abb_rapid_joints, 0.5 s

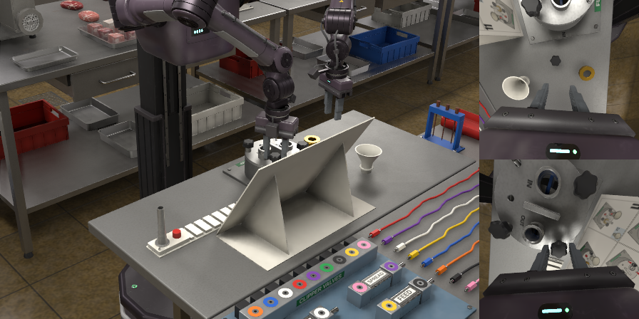R joints 108 4 -130 97 -50 13 -113, 437 -7 110, 0 0 -100, 90 43 0, 39. L joints 114 57 -129 118 -67 3 -137, 412 261 153, 1 -1 -100, -97 25 -1, 41. Torso joints 835. Base. Camera 1596 -1192 1013, -65 59 -49, 67 75 1
T_ROB_R: MoveAbsJ [108.0,3.7,-129.5,97.0,-50.2,13.2,-113.5], vmax, fine, tool0;
T_ROB_R: g_MoveTo 39.5;
T_ROB_L: MoveAbsJ [113.8,56.5,-129.0,117.7,-67.0,2.6,-137.0], vmax, fine, tool0;
T_ROB_L: g_MoveTo 41.5;
Set_torso [835.1];
Set_base [0.0,0.0,0.0];

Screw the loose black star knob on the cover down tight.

T_ROB_R: MoveAbsJ [108.3,3.5,-129.7,97.1,-50.0,13.5,-131.1], vmax, fine, tool0;
T_ROB_R: g_MoveTo 0.5;
T_ROB_L: MoveAbsJ [114.0,56.5,-128.9,117.7,-67.2,2.8,-136.9], vmax, fine, tool0;
Set_torso [833.4];
Set_base [0.0,-0.1,0.0];
